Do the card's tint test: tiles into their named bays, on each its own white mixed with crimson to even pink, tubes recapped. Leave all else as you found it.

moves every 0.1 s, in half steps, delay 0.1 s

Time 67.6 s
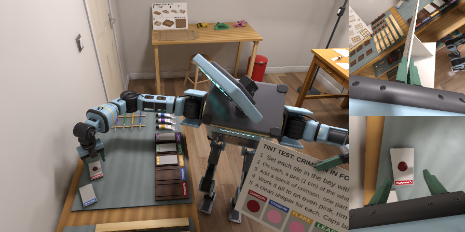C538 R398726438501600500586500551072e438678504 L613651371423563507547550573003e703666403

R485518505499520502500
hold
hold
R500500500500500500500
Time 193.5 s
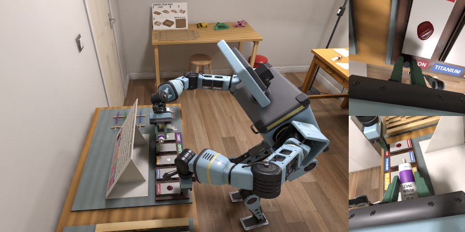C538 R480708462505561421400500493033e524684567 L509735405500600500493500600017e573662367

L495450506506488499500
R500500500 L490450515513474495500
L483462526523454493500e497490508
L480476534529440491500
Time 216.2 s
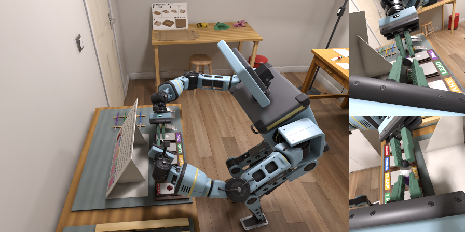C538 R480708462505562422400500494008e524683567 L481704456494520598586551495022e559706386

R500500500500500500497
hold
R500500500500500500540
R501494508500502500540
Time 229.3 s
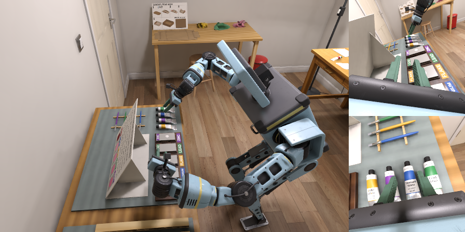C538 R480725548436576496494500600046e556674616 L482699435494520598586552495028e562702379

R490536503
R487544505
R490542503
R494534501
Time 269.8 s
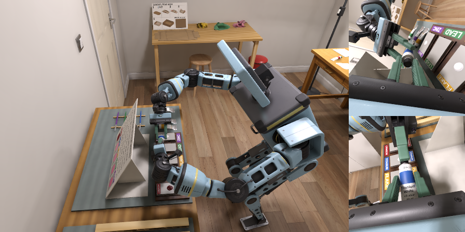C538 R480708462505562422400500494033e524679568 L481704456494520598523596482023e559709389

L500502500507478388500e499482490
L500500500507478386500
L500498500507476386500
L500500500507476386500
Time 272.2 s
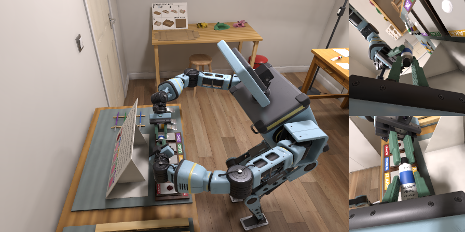C538 R480708462505562422400500494033e524679568 L481704455494519598426564483023e558685382

L500500500501492458500
hold
hold
hold
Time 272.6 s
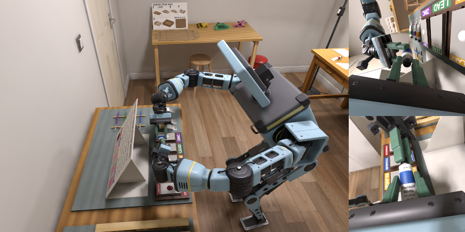C538 R480708462505562422400500494033e524679568 L481704455495520598459589480023e558682382

L500500500500500500497
L500500500500500500496
hold
L500500500500500500497
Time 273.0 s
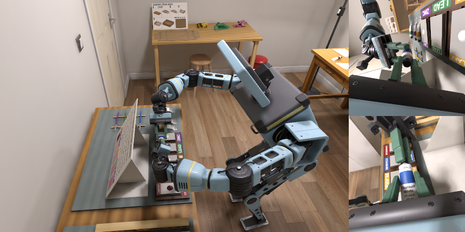C538 R480708462505562422400500494033e524679568 L481704455495520598459589480019e558682382

hold
hold
L500500500499504526500
L500500500496514572500e502508496
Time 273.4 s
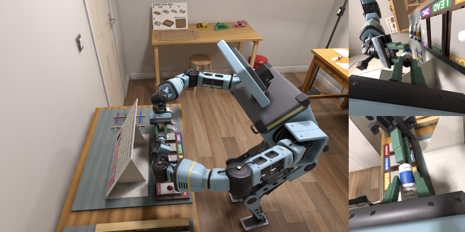C538 R480708463505562422400500494033e524679568 L481704456495520598456588480017e558683382

L500500500494522604500
L500500500495524616500
L500500500495524618500
L500500500493522616500
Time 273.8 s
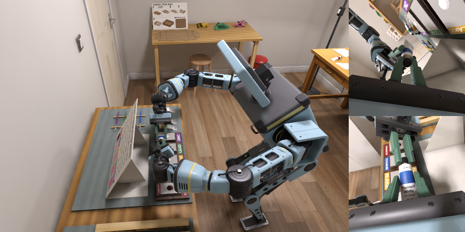C538 R480708463505562422400500494033e524679568 L481704456495519598410541487017e558686382

L500500500493522616500
L500500500493524616500
L498500500493524616500e500516504
L498500500495524616500
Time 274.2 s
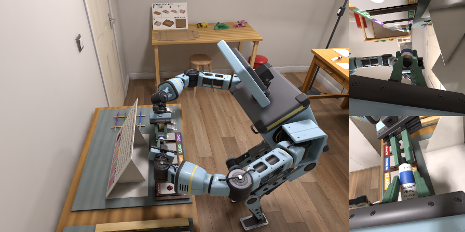C538 R480708462505562422400500494033e524679568 L481704455494520598410457504017e559692382

L500500500495522614500
L500500500493522614500
L500498500493524616500
L498498500495524618500
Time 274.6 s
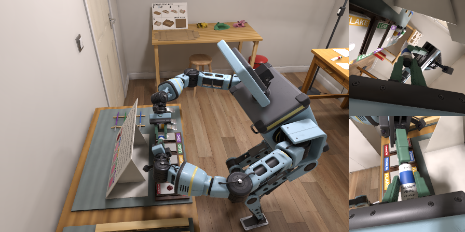C538 R480708462504562422400500494033e524679568 L481704455494520598476405518017e559696382

L498500500495524616500
L498500500495522616500e502514502
L500498500495522616500
L502500500493524616497
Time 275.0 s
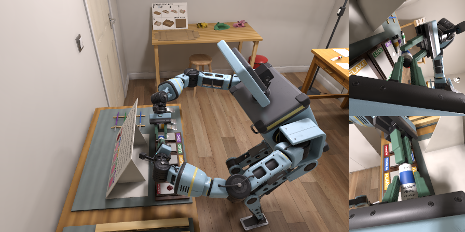C538 R480708462504562422400500494033e524679568 L480704456494519598561423519017e559700384

L500500500493524614496
L500500500493524616509
L500500500493524616500
L500500500493524616500
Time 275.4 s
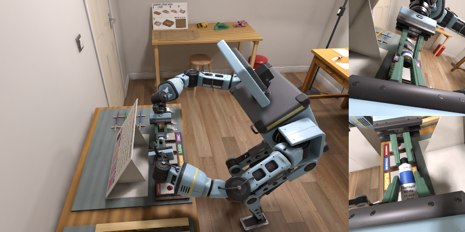C538 R480708462505562422400500494033e524679568 L481704456494520598600498506016e559704386

L498500500495524616500
L498500500495524618500
L498500500495518592509
L500498500497508544500
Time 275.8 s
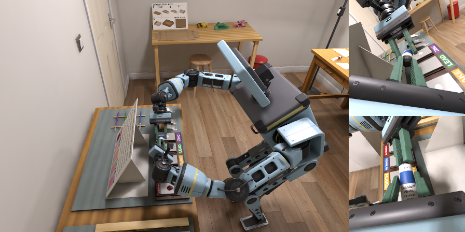C538 R480708463504562422400499494033e524679568 L481704456495519598564576489018e559708388

hold
hold
hold
L500500500500500500508
L500500500499502506500
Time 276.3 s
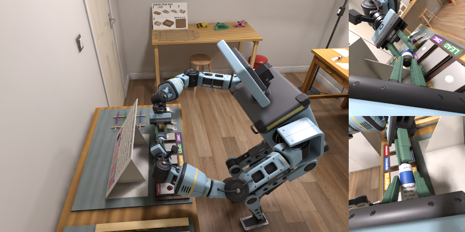C538 R480708463505562422400500494033e524679568 L481704456494520598548586485017e559709389

L500498500498508538500
L498498500496512566500e500502502
L498500500498510550500
hold
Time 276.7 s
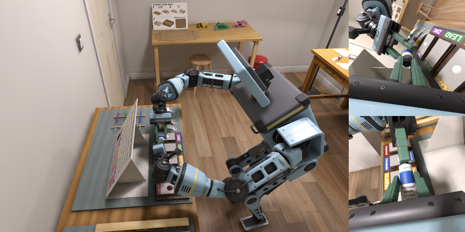C538 R480708462504562422400500494033e524679568 L481704456494520598519596481017e559709389

hold
hold
L502498500500500500511
hold
L500500500
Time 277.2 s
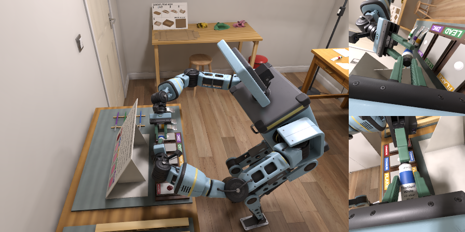C538 R480708463504562422400500494033e524679568 L481704456495520598516597481024e559709389

hold
L500500498
L502496484
R500500504500502500500 L502494468
R497504524502512500500 L503492460
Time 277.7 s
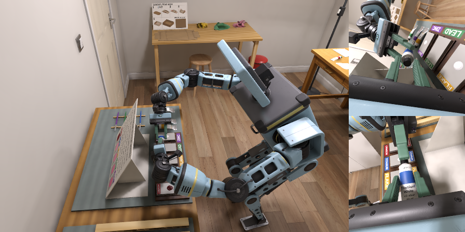C538 R480708463505562422400500494033e524679568 L481704454495520598516597481028e559709389

R496510550504526498500 L502492464
R495514582506544499500 L502496480
R494520604506556499500 L501498494
R493522612506560497500e554444591 L500500500
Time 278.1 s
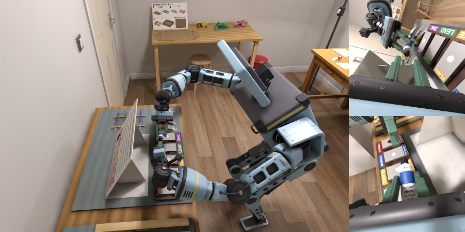C538 R479711476485565425402500519033e530673585 L481702447494520598516597481028e560707386

R495524612507560495500e552446572
R495522612509560495500
R495522614507560495500
R493522616507560495500e544514559
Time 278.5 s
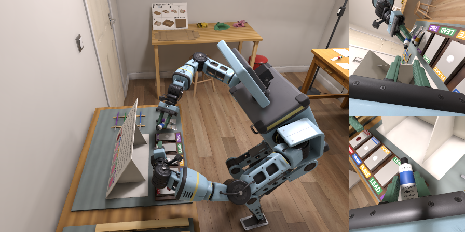C538 R478715498460568439417500555033e539665597 L481702447495520598516597481028e560708386

R494522620507562495500e540528553
R494522620505564493500e539524547
R496524622505564493500e538518541
R498524621505562493500e533516532
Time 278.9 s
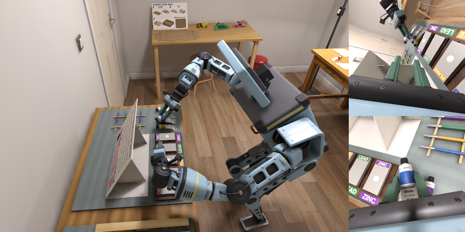C538 R477720523441573465450501587033e549669609 L481702447495520598516597481028e560708386

R499528615505560493500e529518529
R500536585503544494500e516518516
R501548548502524496500e504516504
R499552522502512498500e496512500
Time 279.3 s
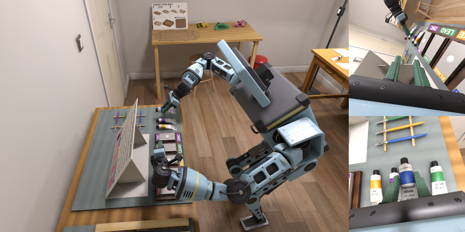C538 R478728548435576493490500600033e555674615 L481702447494520598516597481028e560707386

R499544506
R500534500
R500520498
R500508500
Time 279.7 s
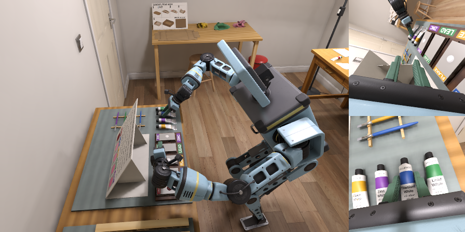C538 R478736549436576496493499600033e554676614 L481702447494520598516597481028e560707386

hold
hold
R500500500500500498513
hold
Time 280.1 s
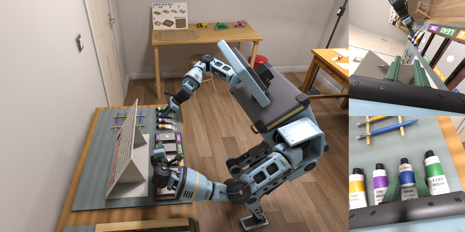C538 R478737549435576496493499600033e554676614 L481702447495520598516597481028e560707386

hold
hold
R502492500
R504472500
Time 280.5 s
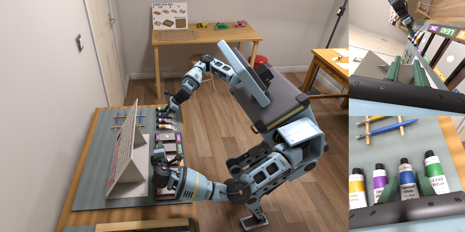C538 R478737549436577496493499600046e553676614 L481702447495520598516597481028e560707386

R504454500
R506448501
R505454509
R503468527
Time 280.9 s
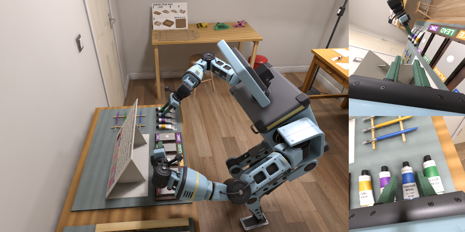C538 R479729549436577496493500600046e555674615 L481702447495520598516597481028e560707386

R503478547
R501482563500500502500
R501492561
R502506534500502500500
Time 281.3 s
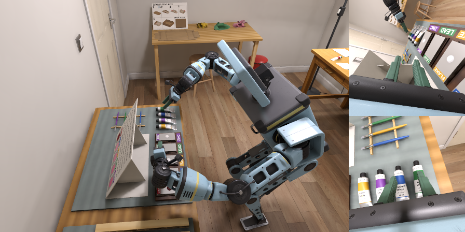C538 R479723558436577496493500600046e563676621 L481702447495520598516597481028e560707386

R501512512
hold
hold
hold
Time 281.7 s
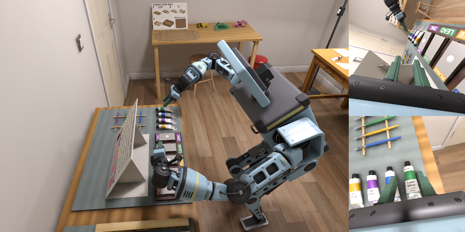C538 R480725563436577496494500600046e566677623 L481702447495520598516597481028e560707386

R496512502
R494526501
R490538503500498500500
R489544505
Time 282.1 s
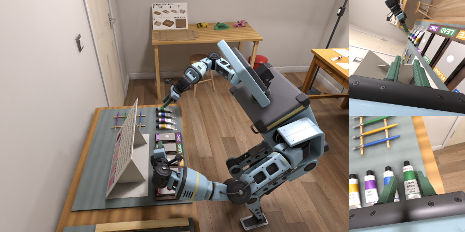C538 R479727563436577496494500600046e566678622 L481702447495520598516597481028e560707386

R492542503
R494534501
R498522500
R500512500
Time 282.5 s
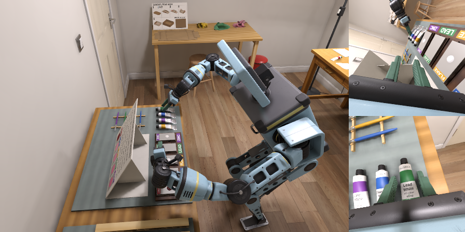C538 R477736564436577496493500600046e564680622 L481702447495520598516597481028e560707386

R500506500
hold
hold
R500500500500500500497
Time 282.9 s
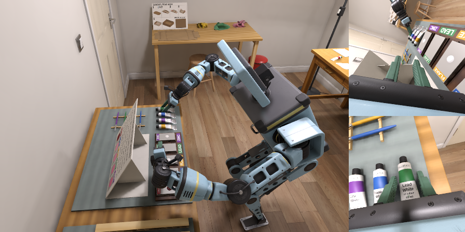C538 R477738564436577496493500600046e564680621 L481702447495520598516597481028e560707386

R500500500500500500496
hold
R500500500500500500497
hold
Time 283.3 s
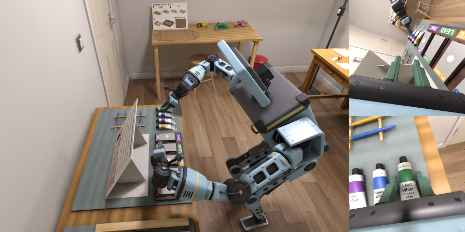C538 R477738564436577496493500600039e564680621 L481702447495520598516597481028e560707386

R500500500500500500497
hold
R500500500500500500497
hold
